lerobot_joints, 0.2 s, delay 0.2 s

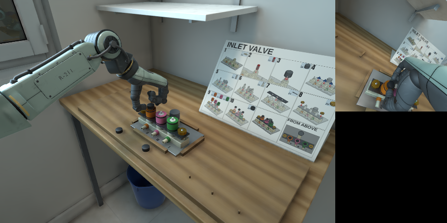R joints 43 -1 107 -14 -70 21, 424 -357 103, 1 -3 -100, 45 -89 3, 17, tips 22 30 128, 23 81 131, 8 52 81, -13 49 72. Torso joints 784. Base. Camera -176 -351 448, 85 -8 -52, -11 -99 -2
{"j1.pos": 42.8, "j2.pos": -1.3, "j3.pos": 107.4, "j4.pos": -13.6, "j5.pos": -69.6, "j6.pos": 20.8, "grip.pos": 15, "thumb_x.pos": 22.3, "thumb_y.pos": 30.1, "thumb_z.pos": 128.5, "index_x.pos": 22.8, "index_y.pos": 80.8, "index_z.pos": 131.0, "middle_x.pos": 8.2, "middle_y.pos": 52.3, "middle_z.pos": 81.4, "ring_x.pos": -13.4, "ring_y.pos": 49.2, "ring_z.pos": 72.5, "t1.pos": 784.2, "forward.pos": 0.0, "left.pos": 0.0, "turn_left.pos": 0.0}

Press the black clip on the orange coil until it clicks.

{"j1.pos": 43.5, "j2.pos": -0.5, "j3.pos": 109.1, "j4.pos": -11.8, "j5.pos": -73.3, "j6.pos": 19.0, "grip.pos": 13, "thumb_x.pos": 22.3, "thumb_y.pos": 31.8, "thumb_z.pos": 128.9, "index_x.pos": 22.8, "index_y.pos": 78.9, "index_z.pos": 131.0, "middle_x.pos": 8.2, "middle_y.pos": 52.5, "middle_z.pos": 90.1, "ring_x.pos": -13.4, "ring_y.pos": 48.6, "ring_z.pos": 79.9, "t1.pos": 784.2, "forward.pos": 0.0, "left.pos": 0.0, "turn_left.pos": 0.0}
